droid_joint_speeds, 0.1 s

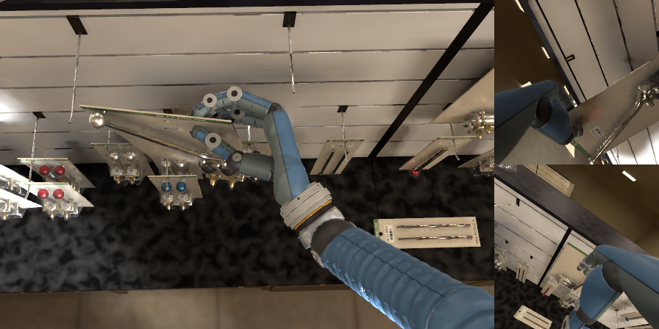R joints 145 37 56 108 97 64 -115, 665 -182 1471, 0 0 -100, 100 0 0, 154, tips 26 -17 196, 37 167 199, 7 168 200, -22 168 194. L joints 140 -11 -13 113 36 58 -83, 786 543 1429, 31 94 -10, -95 30 -13, 0, tips 28 -66 197, 37 -89 199, 7 -88 200, -22 -90 192. Torso joints 495. Camera 440 483 2257, 31 -2 -95, -3 -100 1

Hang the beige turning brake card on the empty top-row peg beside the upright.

[0.00, 0.00, 0.00, 0.00, 0.00, 0.00, 0.00, 0.00, 0.000, 0.000, 0.000, 0.000, 0.000, 0.000, 0.000, 0.000, 0.000, 0.000, 0.000, 0.000, 0.00, 0.11, 0.55, -0.24, 0.42, 0.21, -0.65, 1.00, 0.000, 0.000, 0.000, 0.000, 0.000, 0.000, 0.000, 0.000, 0.000, 0.000, 0.000, 0.000, 0.001]
